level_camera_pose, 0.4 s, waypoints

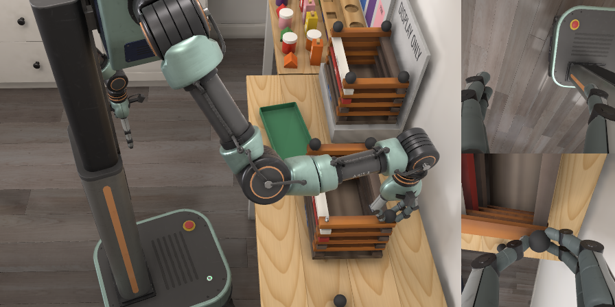R 378 1065 700, 0 100 0, 97 0 23, 18, tips 0 -18 145, 12 17 146, -12 18 146. L -348 1367 1242, 0 100 0, 36 0 -93, 126, tips 0 75 145, 12 -74 147, -12 -74 147. Base. Camera 2044, 1 77 64, 100 -1 0
R594766425500600500597500523018t500500500i500500500m500500500 L413842560500600500536500407126t500500500i500500500m500500500 B500500500

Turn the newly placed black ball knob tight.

R595766425500600500576500435003t500526487i500481492m500480492 L413842561
